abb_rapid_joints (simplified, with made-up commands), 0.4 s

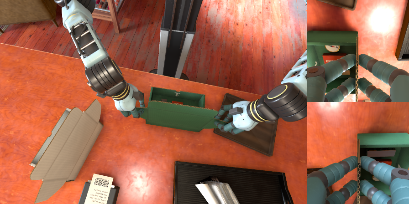R joints 59 29 -61 75 74 -85 -142, 551 -119 199, -1 28 -96, -100 0 2, 0, tips 19 -5 131, 19 8 131, -19 8 131, -19 -6 130. L joints 72 40 -81 75 91 -75 -148, 553 182 200, -1 -28 -96, 100 -1 -1, 0, tips 18 6 131, 19 -8 131, -19 -9 131, -19 6 131. Torso joints 931. Base. Camera 743 -41 744, -39 -4 -92, -15 99 2
T_ROB_R: MoveAbsJ [59.3,28.9,-60.9,74.7,74.0,-85.1,-142.0], v10, fine, tool0;
T_ROB_R: g_MoveTo 0.0;
T_ROB_R: Set_thumb [18.6,-5.5,131.0];
T_ROB_R: Set_index [18.6,8.5,130.9];
T_ROB_R: Set_middle [-18.6,7.9,130.6];
T_ROB_R: Set_ring [-18.6,-6.3,130.2];
T_ROB_L: MoveAbsJ [71.9,40.1,-81.1,75.1,91.4,-75.3,-148.4], v10, fine, tool0;
T_ROB_L: g_MoveTo 0.0;
T_ROB_L: Set_thumb [18.5,6.4,130.9];
T_ROB_L: Set_index [18.6,-8.2,131.2];
T_ROB_L: Set_middle [-18.6,-8.8,131.0];
T_ROB_L: Set_ring [-18.6,6.3,131.1];
Set_torso [931.1];
Set_base [0.0,0.0,0.0];

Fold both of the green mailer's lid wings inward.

T_ROB_R: MoveAbsJ [54.9,34.2,-60.0,87.3,68.5,-81.4,-119.8], v150, fine, tool0;
T_ROB_R: Set_thumb [18.6,5.4,125.6];
T_ROB_R: Set_index [18.6,-8.0,123.4];
T_ROB_R: Set_middle [-18.6,-7.4,123.3];
T_ROB_R: Set_ring [-18.6,7.4,123.2];
T_ROB_L: MoveAbsJ [71.8,46.8,-83.6,87.9,86.6,-68.4,-125.2], v150, fine, tool0;
T_ROB_L: Set_thumb [18.5,-3.9,126.0];
T_ROB_L: Set_index [18.6,9.0,123.2];
T_ROB_L: Set_middle [-18.6,5.6,123.7];
T_ROB_L: Set_ring [-18.6,-9.1,123.3];
Set_base [-0.1,-0.1,0.0];
